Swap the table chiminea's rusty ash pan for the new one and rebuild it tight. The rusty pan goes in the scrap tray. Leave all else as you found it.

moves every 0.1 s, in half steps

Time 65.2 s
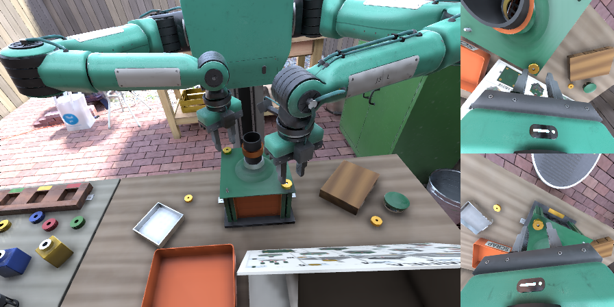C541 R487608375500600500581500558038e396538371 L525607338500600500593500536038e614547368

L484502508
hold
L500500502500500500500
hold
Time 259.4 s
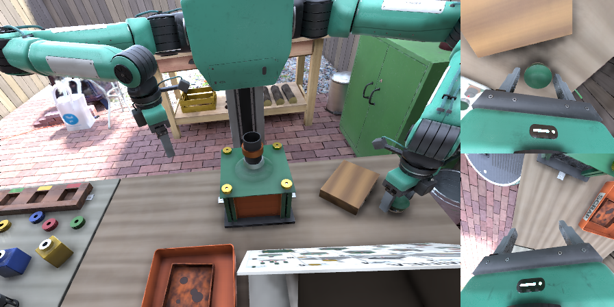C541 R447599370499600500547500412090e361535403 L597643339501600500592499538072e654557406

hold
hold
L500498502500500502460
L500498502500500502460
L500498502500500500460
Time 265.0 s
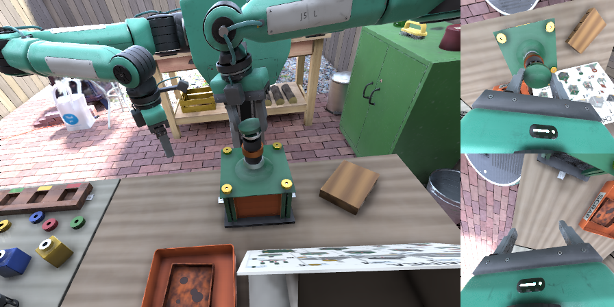C541 R446599370500600500547500412090e361535403 L505582356515599494592484463054e590525363

L502512504
L498508504
L496506504
L496508504
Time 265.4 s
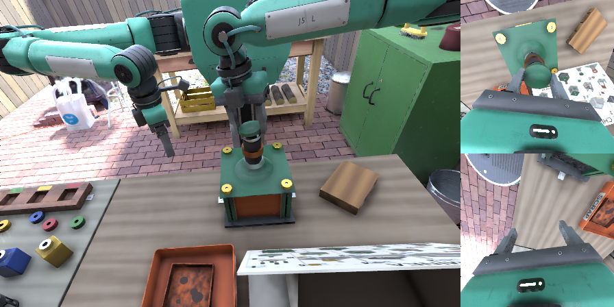C541 R447599370500600500547500412090e361535403 L505584357515599493592484464054e590525362

L498506506
L498508508
L500508506506502510500e516508502
L502500500508500516500e534518503
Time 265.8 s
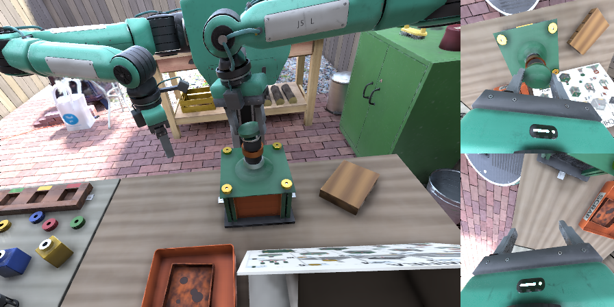C541 R447599370500600500547500412090e361535403 L505585357514599494592484463054e591526362

L504500500507500520500
L504498500507500520500
hold
hold
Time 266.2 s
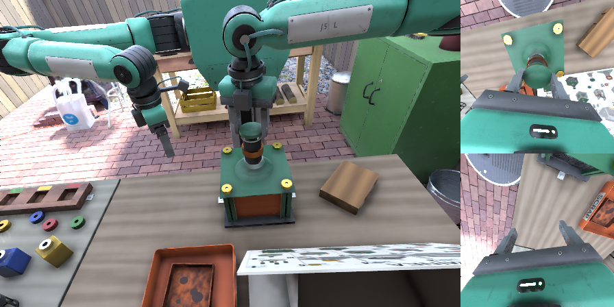C541 R447599370500600500547500412090e360535404 L505585357500600500593500463054e598531363

hold
L502504502
L502510502500500502500
L502514502
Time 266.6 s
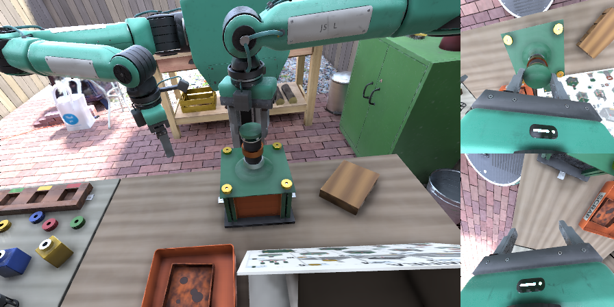C541 R447599370500600500547500412090e360535404 L505586357500600500593500463054e598531363

L502520502
L502526502
L502530502
L502530502
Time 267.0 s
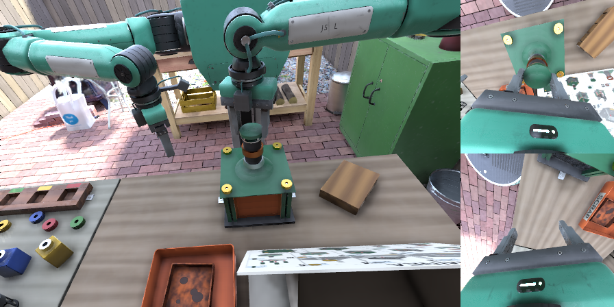C541 R447599370500600500547500412090e361535403 L505586357500600499593500463054e598532363

L502530502
hold
hold
L502522502e502504500
L502512502
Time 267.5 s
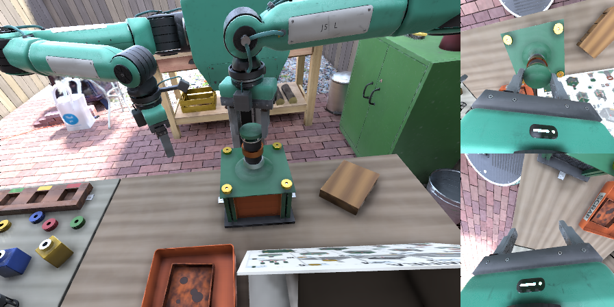C541 R447599370500600500547500412090e361535403 L505586357500600499593500463054e598531363

L502504502
L502496502
hold
hold
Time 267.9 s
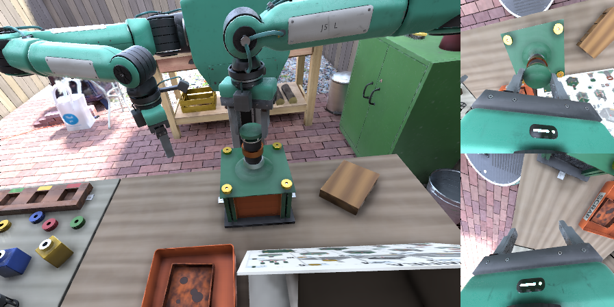C541 R447599370500600500547500412090e361535403 L505586357500600499593500463054e598530363

L502496502500500500518
L502498502
hold
hold
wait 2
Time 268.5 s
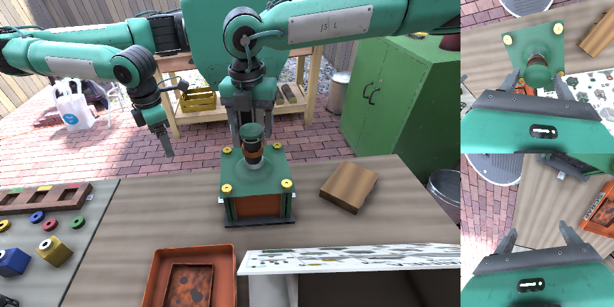C541 R447599370500600500547500412090e361535404 L505586357500600500593500463072e598530363

L502488502500500500518
L502474502
L504460504
L512454506
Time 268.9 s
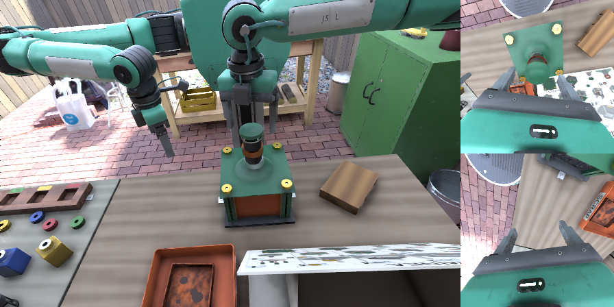C541 R447599370500600500547500412090e361535404 L505581357500600500593500463090e598528364

L534460511
L556468518
L579476526e571494530
L591482531e587494541
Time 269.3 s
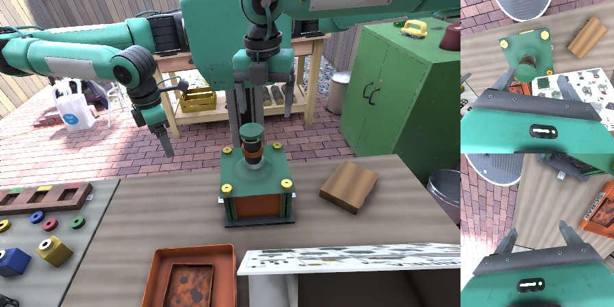C541 R447599370500600500547500412090e361535403 L516574360500600499593499463090e609525369

L595484533e591500547
L591484533502500500500e585508548
L579488528e573508546
L565490522
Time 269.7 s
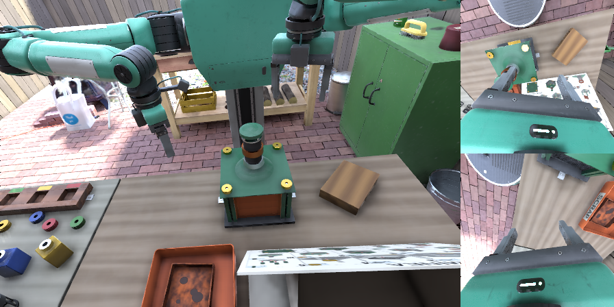C541 R447599370500600500547500412090e360535404 L536571367500600500593500463090e627526380

L548492515
L532494511
L516498508
L504498504
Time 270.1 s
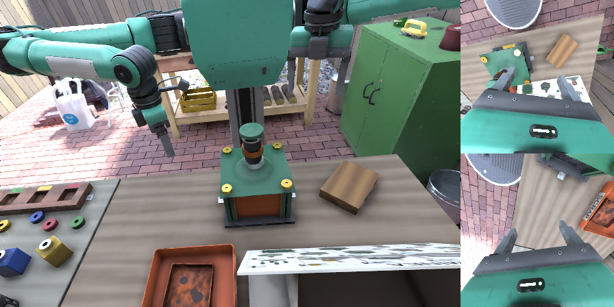C541 R447599370500600500547500412090e361535403 L543570369500600500593500463090e634527385

hold
hold
hold
hold
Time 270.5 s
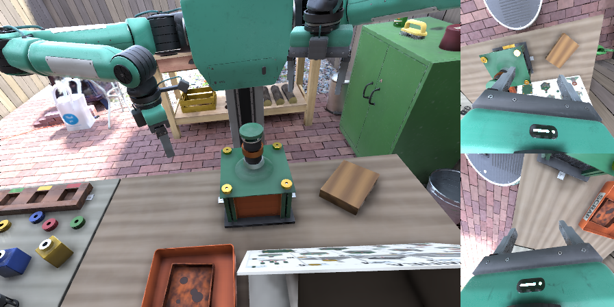C541 R447599370500600500547500412090e361535403 L543569369500600500593500463090e634527385

hold
hold
hold
hold
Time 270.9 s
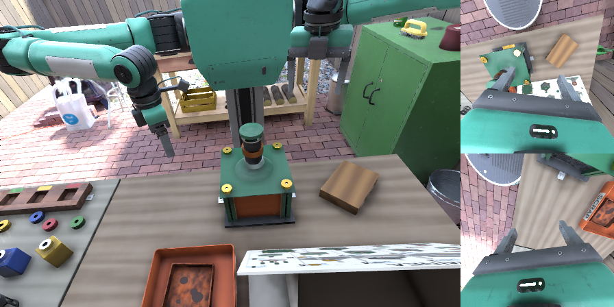C541 R447599370500600500547500412090e361535403 L543569369500600500593500463090e634527385

hold
hold
hold
hold
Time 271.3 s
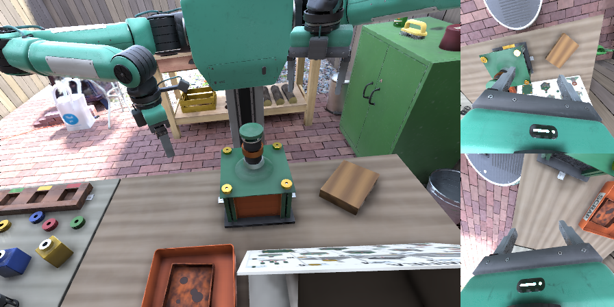C541 R447599370500600500547500412090e361535403 L543569369500600500593500463090e634527385

done
